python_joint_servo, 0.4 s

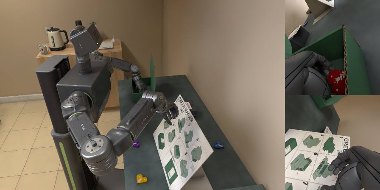R joints 96 58 -83 124 90 -55 -26, 467 -111 1029, 43 -4 -90, 7 100 -1, 30, tips 13 18 104, 17 60 105, 3 60 105, -10 61 102, -23 62 92. L joints 104 125 -128 106 114 -55 -81, 234 482 776, 0 0 -100, -67 74 0, 49, tips 12 -9 105, 17 -71 105, 3 -70 105, -11 -65 102, -23 -66 92. Torso joints 667. Base. Camera 467 -910 1662, -13 84 -53, 99 14 -3
right.servo_j([1.672, 1.017, -1.450, 2.169, 1.569, -0.964, -0.449])
right.gripper.move(0.030)
right.move_thumb(0.013, 0.018, 0.104)
right.move_index(0.017, 0.060, 0.105)
right.move_middle(0.003, 0.060, 0.105)
right.move_ring(-0.010, 0.061, 0.102)
right.move_little(-0.023, 0.062, 0.092)
left.servo_j([1.822, 2.176, -2.233, 1.851, 1.983, -0.957, -1.405])
left.gripper.move(0.049)
left.move_thumb(0.012, -0.009, 0.105)
left.move_index(0.017, -0.071, 0.105)
left.move_middle(0.003, -0.070, 0.105)
left.move_ring(-0.011, -0.065, 0.102)
left.move_little(-0.023, -0.066, 0.092)
torso.move(0.667)
base.move(0.000, 0.000, 0.000)

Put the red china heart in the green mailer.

right.move_thumb(0.013, 0.018, 0.105)
left.servo_j([1.821, 2.177, -2.231, 1.852, 1.982, -0.958, -1.404])
left.gripper.move(0.052)
left.move_thumb(0.012, -0.008, 0.105)
left.move_index(0.018, -0.073, 0.105)
left.move_middle(0.003, -0.072, 0.105)
left.move_ring(-0.011, -0.067, 0.102)
left.move_little(-0.023, -0.069, 0.092)
